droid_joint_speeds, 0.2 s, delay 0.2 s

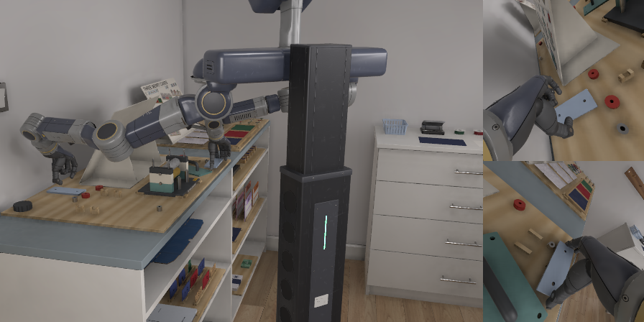R joints 1 77 -99 66 45 -88 110, 573 -16 22, 1 -1 -100, 79 -61 2, 96, tips 15 -23 119, 21 113 121, 4 111 124, -13 110 120, -28 106 101. L joints 65 70 -55 31 87 -83 -82, 506 565 47, 0 0 -100, -77 64 0, 36, tips 16 -12 113, 15 -82 113, 6 -44 75, -10 -40 66, -21 -39 59. Torso joints 589. Base. Camera -1162 776 569, 85 -45 -27, -46 -89 1

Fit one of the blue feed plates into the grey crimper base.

[0.00, 0.00, 0.00, 0.01, 0.00, 0.00, 0.00, 0.00, 0.000, 0.054, 0.015, -0.002, -0.022, 0.010, 0.000, -0.017, 0.007, 0.000, 0.000, 0.000, 0.000, 0.000, 0.000, 0.01, 0.00, 0.00, 0.01, 0.00, 0.00, 0.01, 0.63, 0.000, 0.000, 0.000, 0.000, 0.000, 0.000, 0.000, 0.000, 0.000, 0.000, 0.000, 0.000, 0.000, 0.000, 0.000, 0.000, 0.000, 0.000, 0.00]
